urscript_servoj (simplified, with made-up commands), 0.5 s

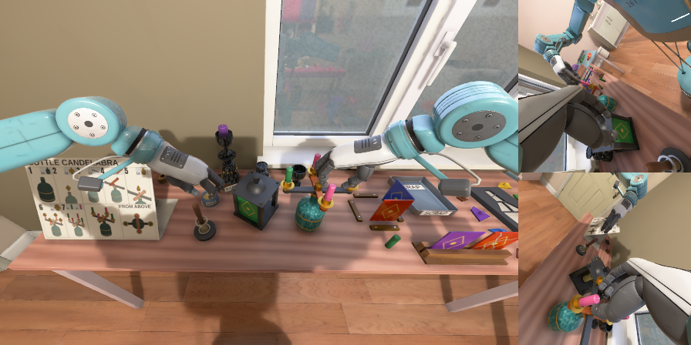R joints 90 61 -60 124 92 -67 -15, 475 -176 264, 23 -2 -97, 30 95 5, 30, tips 15 25 124, 21 69 125, 4 70 125. L joints 106 57 -84 118 110 -57 -45, 462 130 243, 25 -8 -97, 14 99 -4, 25, tips 15 -27 124, 21 -67 125, 4 -67 125. Torso joints 208. Base. Head 0 42. Camera 195 0 547, 74 0 -67, 0 -100 0
right: servoj([1.5635, 1.0720, -1.0499, 2.1607, 1.5990, -1.1721, -0.2534])
right: rq_move(177)
right: set_thumb([0.015, 0.025, 0.124])
right: set_index([0.021, 0.069, 0.125])
right: set_middle([0.004, 0.070, 0.125])
left: servoj([1.8421, 0.9877, -1.4696, 2.0604, 1.9166, -0.9953, -0.7768])
left: rq_move(190)
left: set_thumb([0.015, -0.027, 0.124])
left: set_index([0.021, -0.067, 0.125])
left: set_middle([0.004, -0.067, 0.125])
set_torso([0.208])
set_base([0.000, 0.000, 0.0000])
set_head([0.0007, 0.7313])

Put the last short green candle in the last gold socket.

right: servoj([1.5036, 1.3114, -0.9581, 2.1381, 1.7800, -1.1753, -0.5245])
right: rq_move(175)
right: set_thumb([0.015, 0.024, 0.124])
right: set_index([0.021, 0.069, 0.126])
right: set_middle([0.004, 0.069, 0.125])
left: servoj([1.8411, 0.9880, -1.4698, 2.0599, 1.9168, -0.9949, -0.7780])
left: rq_move(189)
